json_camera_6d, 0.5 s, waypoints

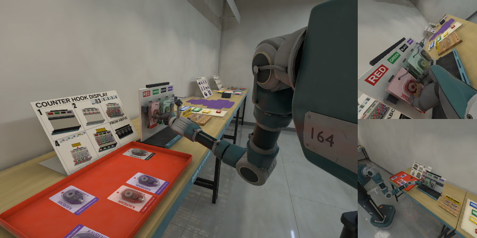R -114 -18 929, -91 -6 42, 42 -24 88, 23, tips 15 20 124, 15 73 125, 7 45 62, -10 42 56, -22 42 51. Base. Camera 400, 2 -96 -28
{"arm": {"position": [-0.114, -0.018, 0.929], "rotation": [-0.043, -0.970, -0.240, 0.420, -0.235, 0.877], "gripper": 0.023, "thumb": [0.015, 0.020, 0.124], "index": [0.015, 0.073, 0.125], "middle": [0.007, 0.045, 0.062], "ring": [-0.010, 0.042, 0.056], "little": [-0.022, 0.042, 0.051]}, "base": [0.000, 0.000, 0.000]}

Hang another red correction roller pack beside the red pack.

{"arm": {"position": [-0.114, -0.017, 0.929], "rotation": [-0.054, -0.967, -0.247, 0.420, -0.247, 0.873], "gripper": 0.029, "thumb": [0.015, 0.016, 0.124], "index": [0.015, 0.077, 0.125], "middle": [0.007, 0.045, 0.063], "ring": [-0.011, 0.042, 0.056], "little": [-0.021, 0.042, 0.051]}, "base": [0.000, 0.000, 0.000]}
